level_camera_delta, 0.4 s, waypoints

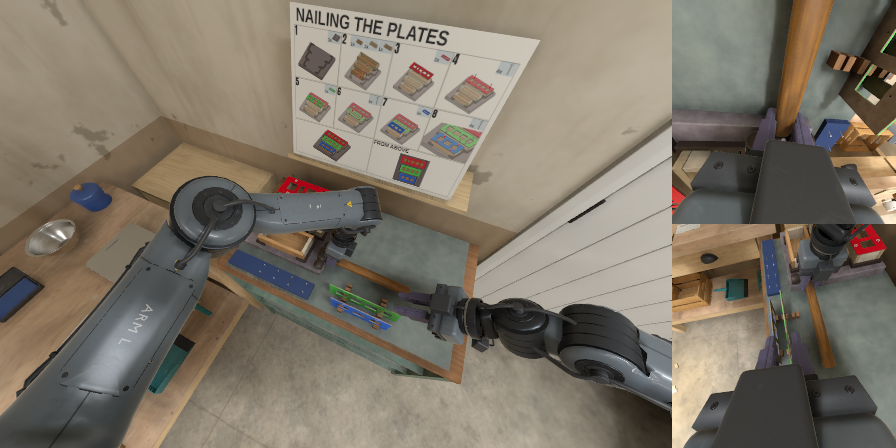R 152 532 122, -69 65 32, 42 0 91, 22. L -11 672 291, -22 97 -8, -39 -16 -91, 24. Base. Head 8 58. Camera 728, 0 85 53, 100 0 0

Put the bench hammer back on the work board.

R500500501 L500502501500500500476 B500500500
